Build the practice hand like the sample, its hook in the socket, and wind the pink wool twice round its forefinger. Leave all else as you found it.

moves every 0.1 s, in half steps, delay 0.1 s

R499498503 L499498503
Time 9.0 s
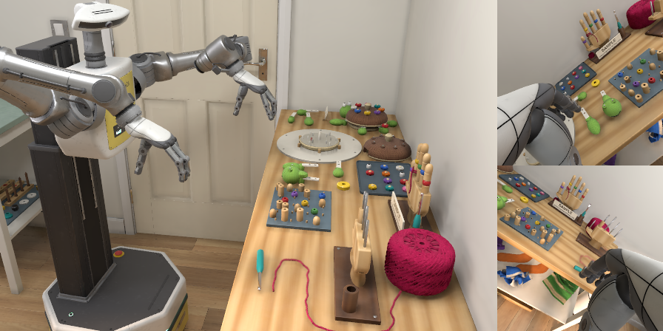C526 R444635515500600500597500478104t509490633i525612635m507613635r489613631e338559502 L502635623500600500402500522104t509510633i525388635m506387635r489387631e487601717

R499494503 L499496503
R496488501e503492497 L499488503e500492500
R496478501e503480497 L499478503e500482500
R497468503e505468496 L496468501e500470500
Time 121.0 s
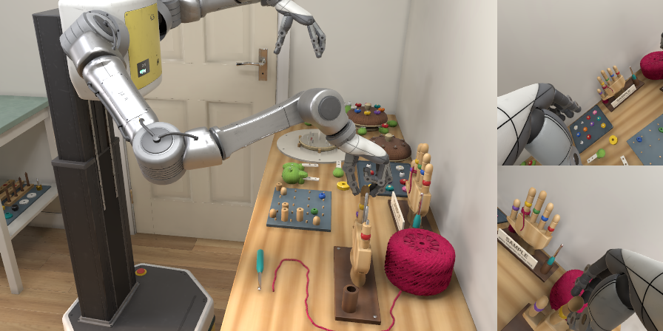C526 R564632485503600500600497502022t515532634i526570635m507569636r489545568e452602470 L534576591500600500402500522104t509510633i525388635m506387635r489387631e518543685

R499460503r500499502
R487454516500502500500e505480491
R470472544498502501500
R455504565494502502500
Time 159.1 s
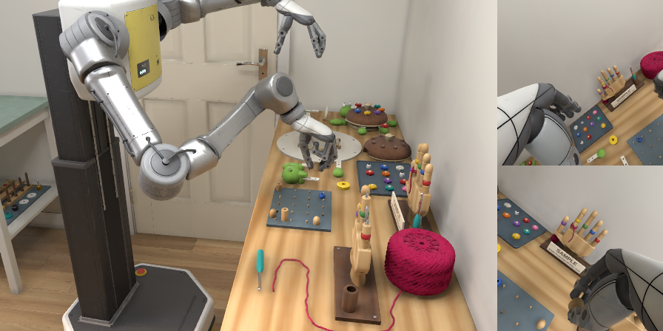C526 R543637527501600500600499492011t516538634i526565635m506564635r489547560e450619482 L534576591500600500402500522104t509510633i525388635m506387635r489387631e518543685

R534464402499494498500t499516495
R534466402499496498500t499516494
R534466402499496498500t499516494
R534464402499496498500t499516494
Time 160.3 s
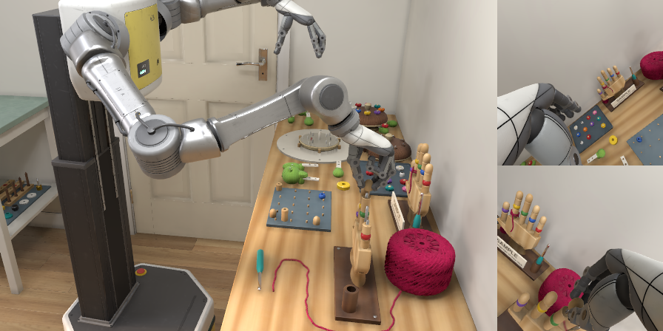C526 R563624476503600500600497502011t516537634i526565635m506564635r489547560e452597466 L534576591500600500402500522104t509510633i525388635m506387635r489387631e518543685

Rt498516494m501493497
Rt498516494
Rt498516494m500494497
Rt498516495
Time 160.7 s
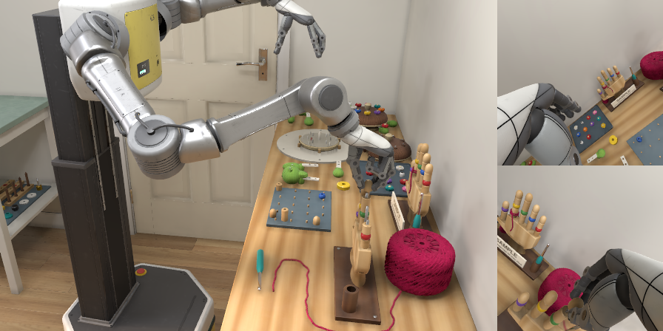C526 R563624476503600500600497501011t516537634i526565635m507564635r489547560e451597466 L533576591500600500402500522104t509510633i525388635m506387635r489387631e518543685

R498498505t498516495
Rt498515495
Rt498516495
Rt498516495
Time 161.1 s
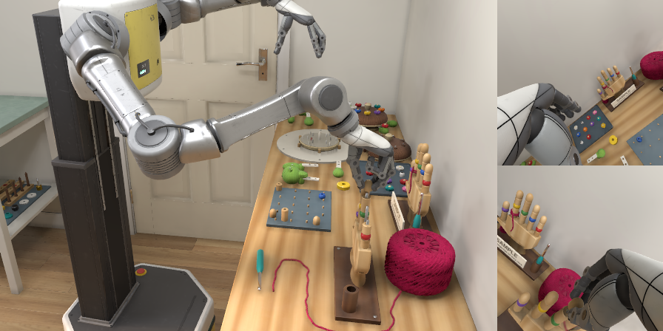C526 R563624477503600500600497501011t516537634i526565635m507564635r489547560e451597466 L534576591500600500402500522104t509510633i525388635m506387635r489387631e518543685

Rt498516495
Rt498516495
R496500501t498516495
R496504501t498516495
R496506501t498516494
R496506501t498516494
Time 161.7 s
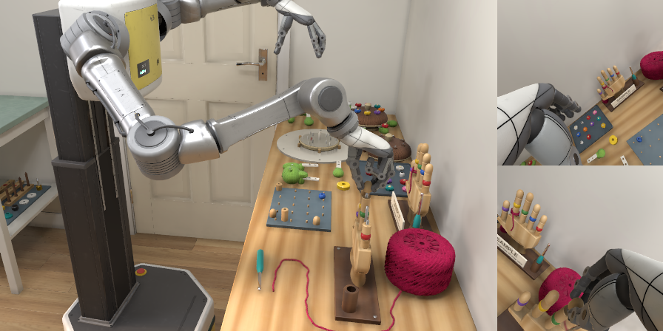C526 R563625477503600500600497501011t516537634i526565635m507564635r489547560e451598466 L534576591500600500402500522104t509510633i525388635m506387635r489387631e518543685

R496506501t497516494
R498504501t497515495
R499502503t497515495
Rt497515495
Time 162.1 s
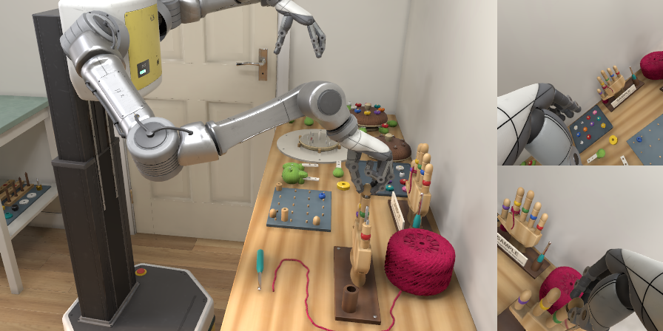C526 R562626477503600500600497501011t516537634i526565635m507564635r489547560e451598467 L533576591500600500402500522104t509510633i525388635m506387635r489387631e518543685

Rt497516495
Rt497516495m500494498
Rt497516495
Rt497516495i498491497
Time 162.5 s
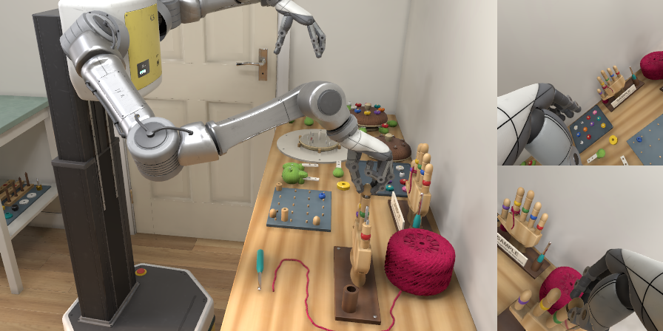C526 R562626477503600500600497501011t516537634i526565635m507564635r489547560e451599467 L534576591500600500402500522104t509510633i525388635m506387635r489387631e518543685

R496500501t498519493i498489496m500492497
R496506501t499525489i498486494m499489495
R498512501t499526489i498485494
R499516503t499526489m499489495
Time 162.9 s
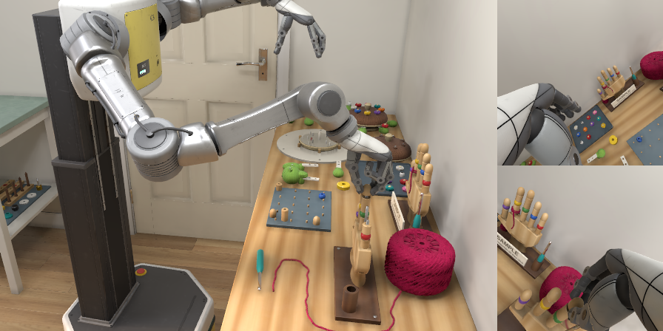C526 R562627477503600500600497501010t517538634i526564635m507564635r489547560e450599467 L533576591500600500402500522104t509510633i525388635m506387635r489387631e518543685

R499520503t499526489
R498524501t499526490
R498526501t499525490i496486495
Rt498525490
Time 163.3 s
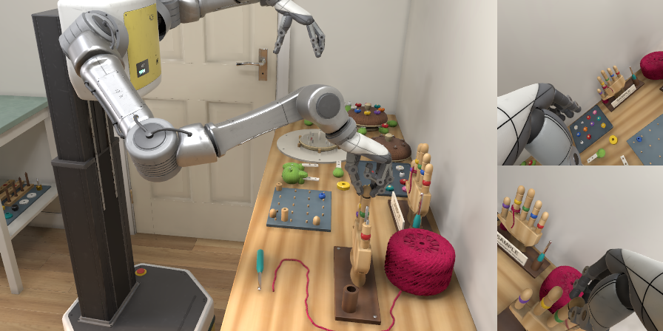C526 R562628477504600500600496501009t517539634i527563635m506564635r489547560e450600467 L533576591500600500402500522104t509510633i525388635m506387635r489387631e518543684

Rt498525490
R498518501t503526489i497487495m500488494
Rt503526489
R498516501t502520493i498490497m500491497
R498508501t501507498i499496499m500497499
R498502501t500499500i499500500m499500500
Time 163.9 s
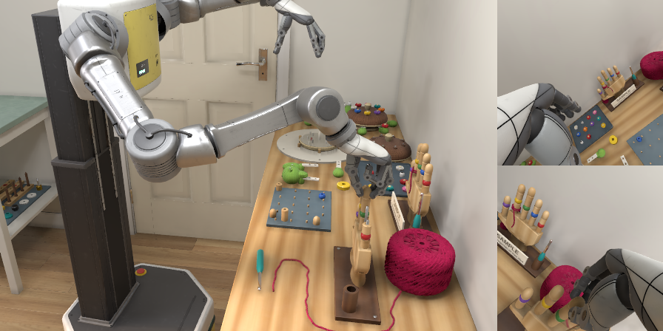C526 R562629477504600500600496501009t517538633i526564635m507564634r489547560e450600467 L533576591500600500402500522104t509510633i525388635m506387635r489387631e518543684

R498502501i499500500
Rt500499500i500501500m500501500
hold
Rt500498499i500502499m501504500
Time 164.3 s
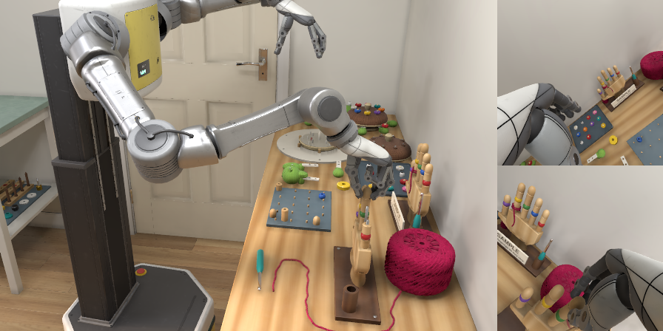C526 R563629477503600500600497501014t516536634i526566636m506565634r489547560e450600467 L534577591500600500402500522104t509510633i525388635m506387635r489387631e518543685

Ri500502499m500503500
Rt500498500i500502499
R499482503i500501500
R499456503r500499503
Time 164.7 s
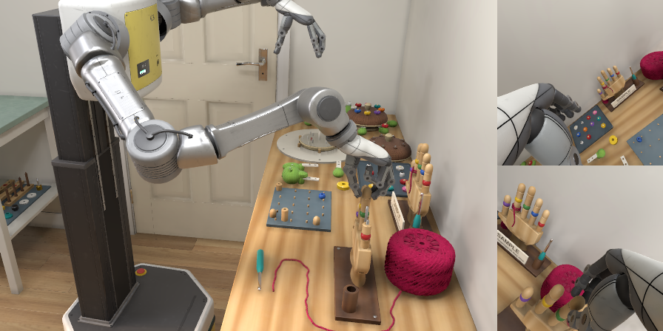C526 R562629477503600500600497501018t516534633i526569635m506568635r489547560e450600467 L533576591500600500402500522104t509510633i525388635m506387635r489387631e518543685

R487448520t500499501r500499505
R465468548500502500500m501501501r500499506
R449500572501506502500r500499506e478522500
R443526585501508502500t500499500r500498505e477536507
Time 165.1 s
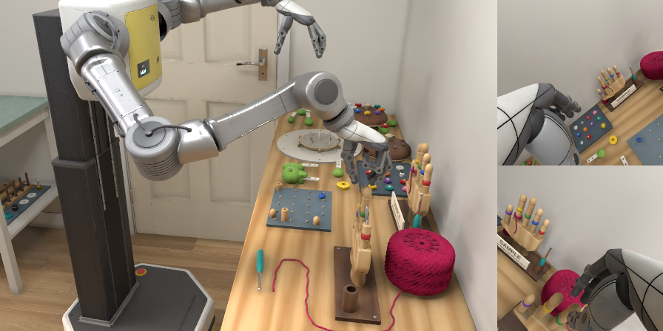C526 R560622481503600500600497501020t516533634i526570635m506568635r489546565e449598466 L534576591500600500402500522104t509510633i525388635m506387635r489387631e518543685

R441542590501508502500r500498504
R440548593501506502500
R440548593501506502500
R441548590501508502500
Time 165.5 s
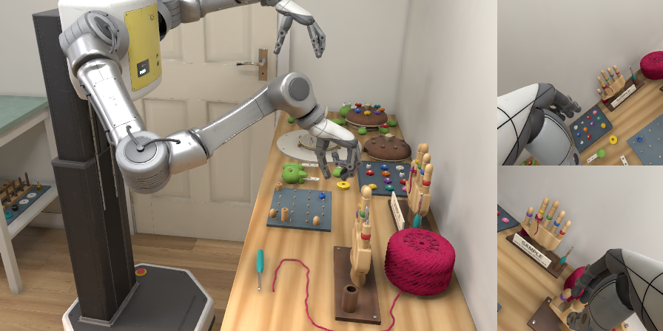C526 R547629499503600500600497495021t515532634i526570635m507569636r489543571e443608468 L533576591500600500402500522104t509510633i525388635m506387635r489387631e518543685

R441548590501508504500
R441546590501506504500
R442550588501506502500
R445560584501506502500
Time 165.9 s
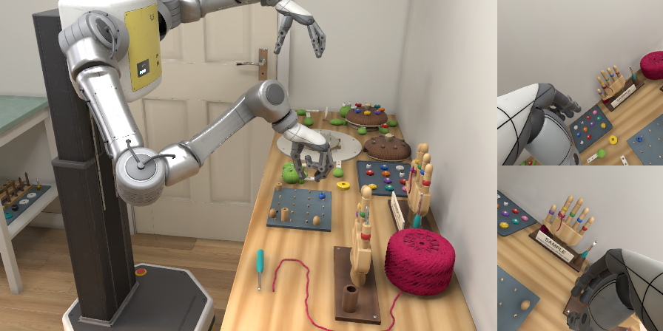C526 R535639518502600500599498490021t515532634i526570635m507569636r489543571e439619474 L533576591500600500402500522104t509510633i525388635m506387635r489387631e518543685

R452572573499506503500
R461586559499506503500
R475588540e471538531
R487578520e474524517
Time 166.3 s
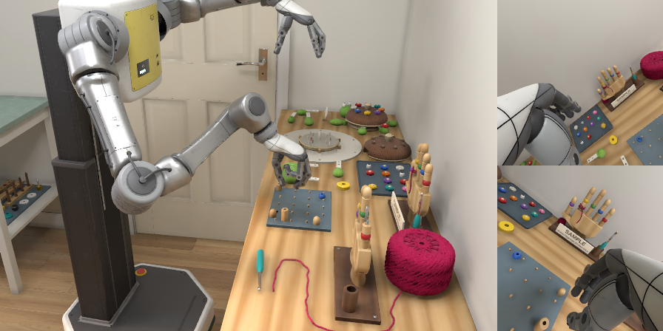C526 R525654533501600500599499485021t515532634i526570635m507569636r489543571e434631484 L534576591500600500402500522104t509510633i525388635m506387635r489387631e518543684

R494554507
R496524500
hold
hold
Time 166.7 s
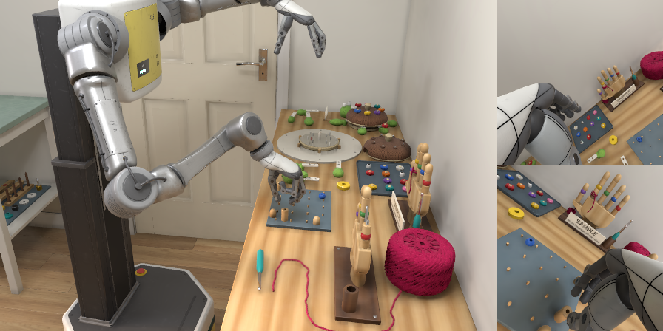C526 R523666535500600500599500485021t515532634i526569635m507569636r489543571e429634486 L534576591500600500402500522104t509510633i525388635m506387635r489387631e518543685

hold
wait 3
R499498498
hold
hold
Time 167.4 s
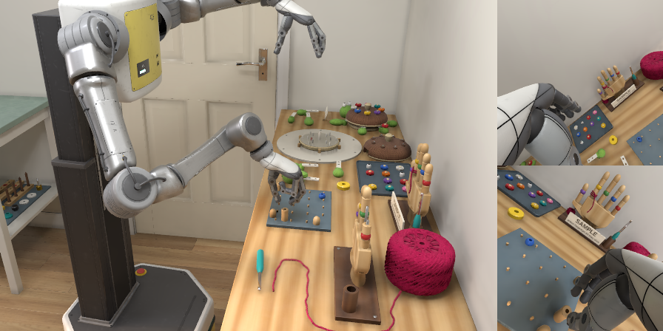C526 R523666535500600500599500485021t515532634i526569635m507569636r489543571e429634486 L534576591500600500402500522104t509510633i525388635m506387635r489387631e518543685

hold
R498514501
R499532503
R499540503
R498536501
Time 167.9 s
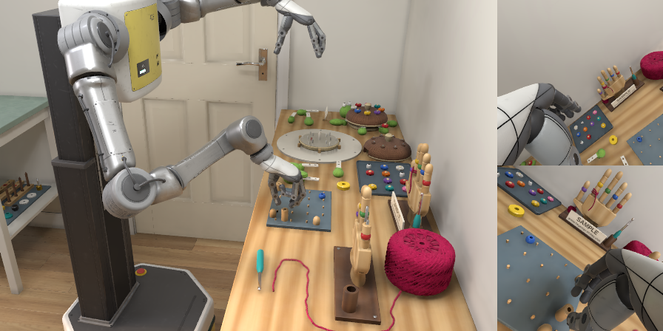C526 R524669535500600500599500485021t515532634i526569635m507569636r489543571e428635487 L534576591500600500402500522104t509510633i525388635m506387635r489387631e518543685

R498522501
R498510501t500502500m500498500
Rt501505500i500497501m500494500
R498502501
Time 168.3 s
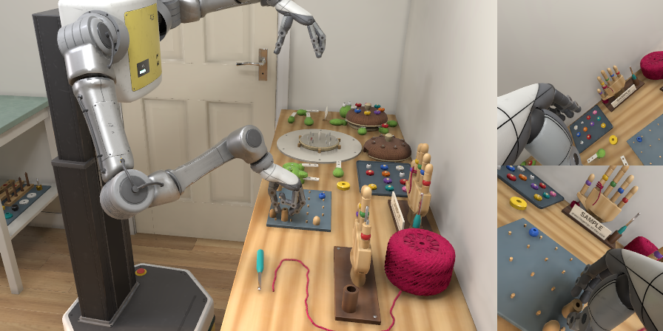C526 R524675535500600500599500485021t516532634i526569635m507569636r489543571e427637488 L534576591500600500402500522104t509510633i525388635m506387635r489387631e518543685

Rt501504500i500495500m500494500
Rt500502500i500493500m500494500
Rt500501499i500498499m500499499
Rt501507498i499497499m499498498
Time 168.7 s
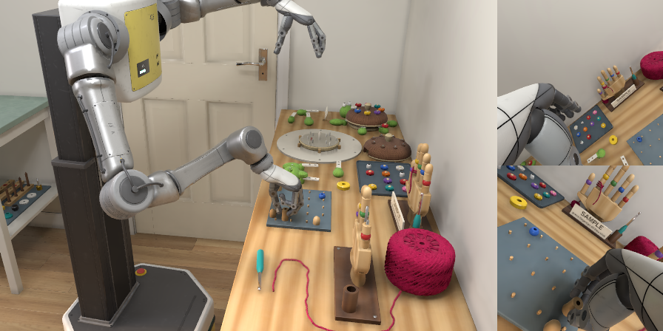C526 R524675535500600500599500485012t516535635i526565636m507562636r489543571e427637488 L534576591500600500402500522104t509510633i525388635m506387635r489387631e518543685

R498496501t501514496i499496498m499496497r500500497
R498486501t502516495i498494498m499494497
R497472499t501512497m500495498r500500497
R499446496t500508497i499494498m500496498r500500497
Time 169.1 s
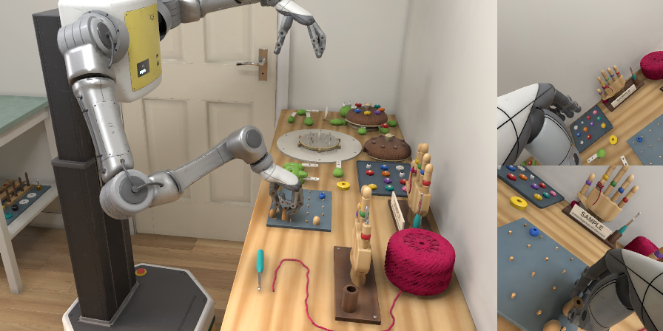C526 R524674535500600500599500485010t516538634i526565636m506562635r489543569e427637488 L534576591500600500402500522104t509510633i525388635m506387635r489387631e518543685

R503422490t500508498r500500497e528474478
R511414468500498500500t500509497r500500497e528462463
R521420440500496500500t500511497m500495498r500501497e524452452
R527430422500494500500t501512496i498494498r500501497e516448448
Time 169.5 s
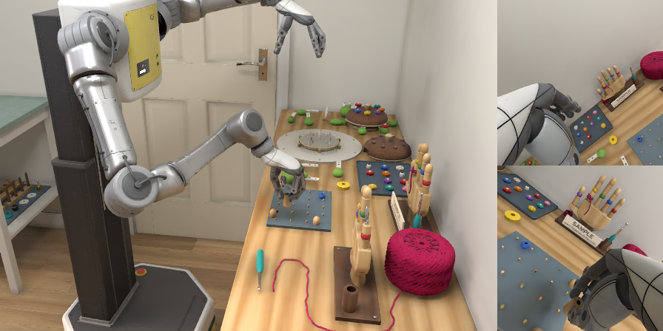C526 R525660532501600500599499485010t516537634i526565635m506562635r489544565e431632483 L534576591500600500402500522104t509510633i525388635m506387635r489387631e518543685

R531436415500494500500t500512496r500501497e512446448
R532440412500494500500t500513496i498493498m500494498r500501498e510444449
R532440412499496498500t500513496e509444451
R532440414501496497500t500512496r499502499
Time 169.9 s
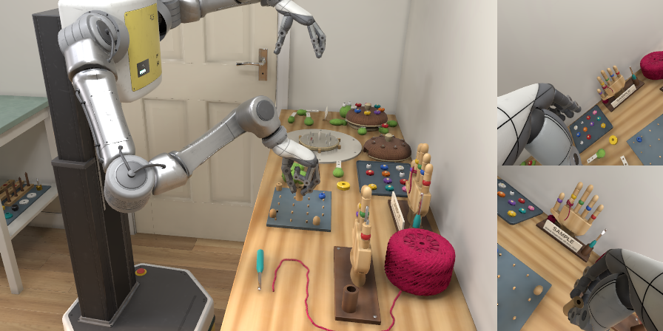C526 R531647515500600500599500490010t516538634i526565636m507562635r489545561e433621472 L534576591500600500402500522104t509510633i525388635m506387635r489387631e518543685

R532440414499494498500t500512496i499492497
R532440414499494498500t500512496
R532440412499494498500t500512496
R532440412499494498500t500513496
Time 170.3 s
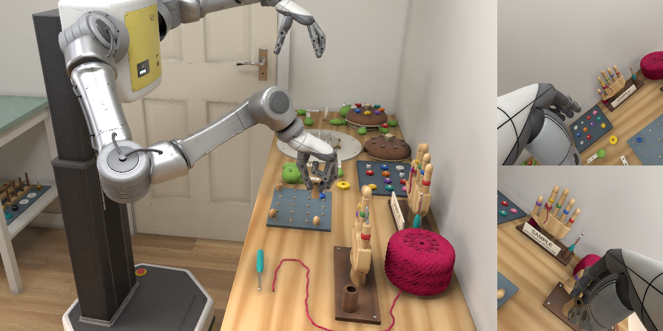C526 R539635496502600500600499494010t516537634i526565635m507562635r489547560e434609464 L534576591500600500402500522104t509510633i525388635m506387635r489387631e518543685

R532438414499494498500t500513496
R538442416499496498500t500513496
R549450422499494498500t500513496
R562468441499494498500t500513496
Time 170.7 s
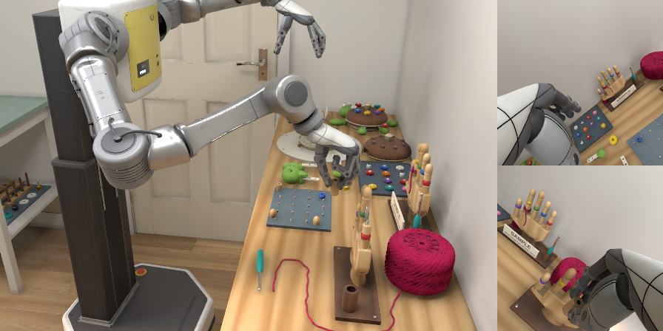C526 R547623478502600500600498498010t516537634i526565635m507562635r488547560e437597459 L533576591500600500402500522104t509510633i525388635m506387635r489387631e518543685

R571490463499496498500t500513496
R554514485t500513496
R530524499499498498500t500513496
R510518503t500513496
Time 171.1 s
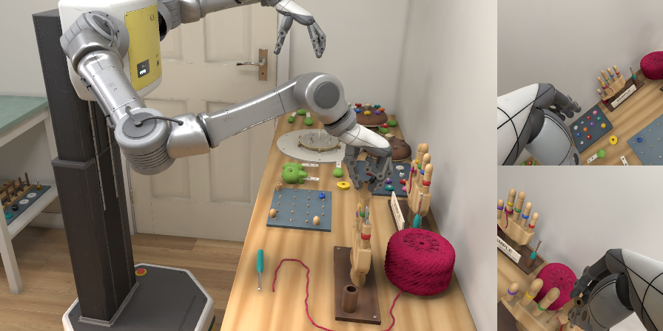C526 R560620468502600501600498501010t516537634i526565635m507562635r488547560e448592462 L534577591500600500402500522104t509510633i525388635m506387635r489387631e518543684

Rt499513496
R497500503t499513496
Rt499513496
Rt499513496
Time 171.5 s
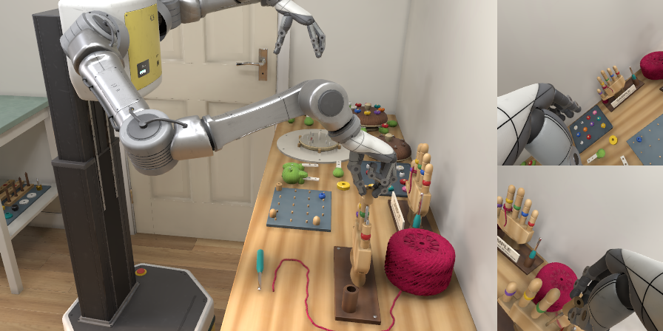C526 R561623468503600501600497502010t516537634i526565635m507562635r488547560e449593463 L533576591500600500402500522104t509510633i525388635m506387635r489387631e518543685

Rt499513496
R497496503t499513496
Rt499513496
R497496503t499513496
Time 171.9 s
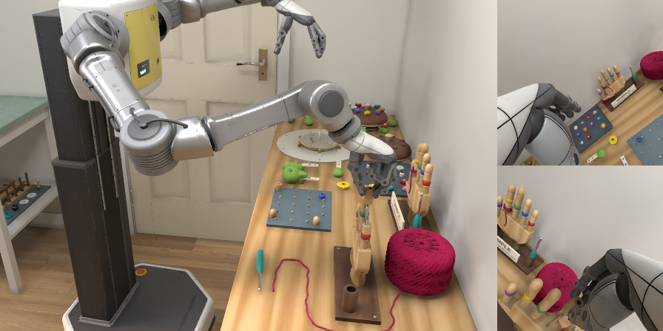C526 R562623468503600501600497502010t516537634i526565635m507562635r488547560e449593463 L534576591500600500402500522104t509510633i525388635m506387635r489387631e518543685

Rt499513496
Rt499513496
Rt499513496
R498500501498500501500t499513496
R496502501t499513496
R496504501498500501500t499513496
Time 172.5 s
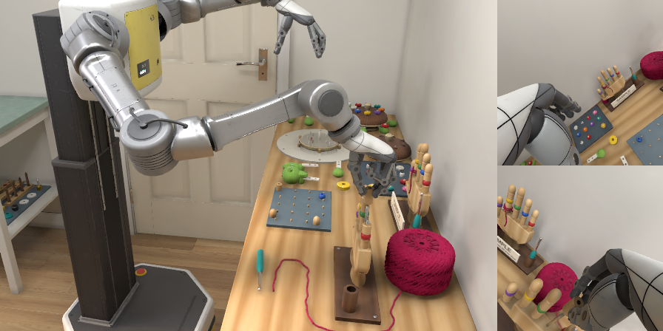C526 R562623468503600500600497502010t516537634i526565635m507562635r488547560e449593463 L534576591500600500402500522104t509510633i525388635m506387635r489387631e518543685

R496506501t499513496
R498506501t499513496
R498506501t499513496
R497504503t499513496
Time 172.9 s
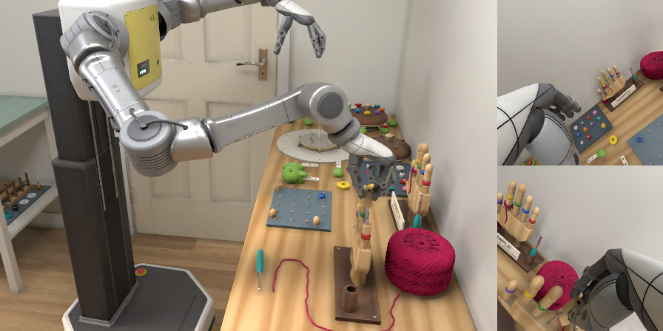C526 R561625468502600500600498502010t516537634i526565635m507562635r488547560e449594463 L534576591500600500402500522104t509510633i525388635m506387635r489387631e518543685

R497504503t499513496
R499504503t499513496
Rt498513496
Rt498513496
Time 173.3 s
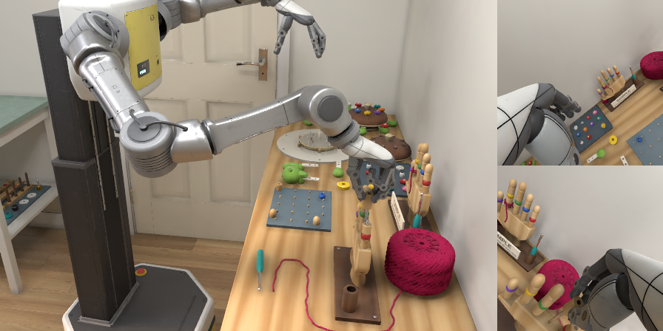C526 R561626468502600500600498502010t516537634i526565635m507562635r488547560e449595463 L533576591500600500402500522104t509510633i525388635m506387635r489387631e518543685

Rt498513496
Rt498513496
R496508501t498513496
R496530501t498513496
R497554503t498513496
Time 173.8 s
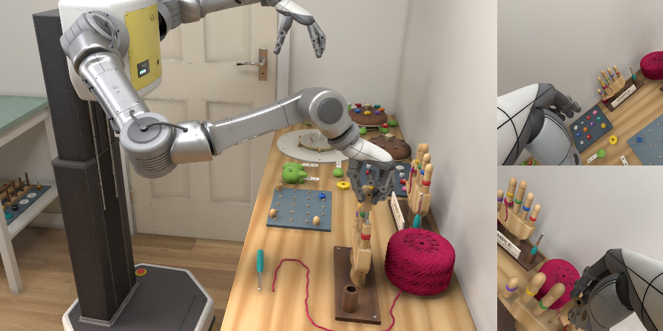C526 R561628468502600500600498502010t516537634i526565635m507562635r488547560e449595463 L533576591500600500402500522104t509510633i525388635m506387635r489387631e518543685

R499566503t498513496
R498564501t498513496
R498554501t498513496
R496536501t499507498i499497499m500497499
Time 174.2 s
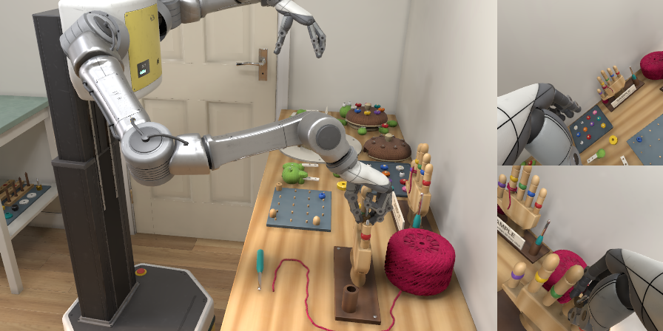C526 R561642468502600500600498502010t516537634i526565635m507562635r488547560e447601466 L534576591500600500402500522104t509510633i525388635m506387635r489387631e518543685

R496518501t500501500i500499500m500499500
Rt500499500i500501500m500501500
hold
Rt500499500i500501500m500501500
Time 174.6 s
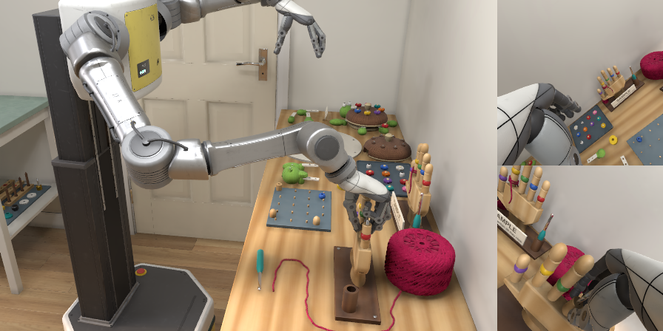C526 R561645468502600500600498502013t516536634i526566636m507563636r488547560e447603467 L534576591500600500402500522104t509510633i525388635m506387635r489387631e518543685

Rt500499500m500501500
Rt499496500i500503500m500504500
Ri500504499m500504499
R499490503t500498500i500502500m500504500r500499502
